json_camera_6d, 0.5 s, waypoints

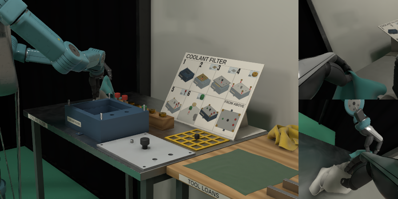R -251 -19 1951, 0 97 24, -6 -24 97, 23, tips 15 29 124, 21 64 125, 4 68 125. L -204 -101 2085, 61 79 8, -73 60 -33, 0, tips 15 -42 122, 21 -55 125, 4 -53 123. Base. Camera 511, 0 -97 -24
{"right": {"position": [-0.251, -0.019, 1.951], "rotation": [-0.998, 0.009, -0.055, -0.055, -0.242, 0.969], "gripper": 0.023, "thumb": [0.015, 0.029, 0.124], "index": [0.021, 0.064, 0.125], "middle": [0.004, 0.068, 0.125]}, "left": {"position": [-0.204, -0.101, 2.085], "rotation": [0.310, -0.147, -0.939, -0.726, 0.601, -0.334], "gripper": 0.000, "thumb": [0.015, -0.042, 0.122], "index": [0.021, -0.055, 0.125], "middle": [0.004, -0.053, 0.123]}, "base": [0.000, 0.000, 0.000]}

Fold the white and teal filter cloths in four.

{"right": {"position": [-0.251, 0.014, 1.968], "rotation": [-0.999, 0.012, -0.052, -0.053, -0.245, 0.968], "gripper": 0.022, "thumb": [0.015, 0.028, 0.124], "index": [0.021, 0.066, 0.125], "middle": [0.004, 0.065, 0.125]}, "left": {"position": [-0.204, -0.101, 2.085], "rotation": [0.309, -0.148, -0.939, -0.726, 0.601, -0.334], "gripper": 0.000, "thumb": [0.017, -0.053, 0.118], "index": [0.020, -0.045, 0.121], "middle": [0.004, -0.052, 0.123]}, "base": [0.000, 0.000, 0.000]}
